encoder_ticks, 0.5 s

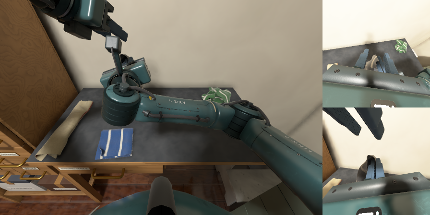R joints 71 -1 -75 109 -15 -98 53, 500 96 1125, 99 11 -4, 11 -95 30, 2. L joints 125 51 -91 118 -98 64 -130, 492 121 1202, 74 -34 -58, -42 -91 -1, 44. Torso joints 355. Base. Head 0 42. Camera 113 0 1289, 74 0 -67, 0 -100 0
2857,2039,1197,3283,1880,928,2648,2,3473,2632,1008,3390,933,2778,569,44,355,0,0,2048,2049,2527

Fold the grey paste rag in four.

3083,2068,1025,3283,2083,903,2882,4,3471,2631,1014,3388,935,2783,567,44,353,0,0,2048,2048,2527
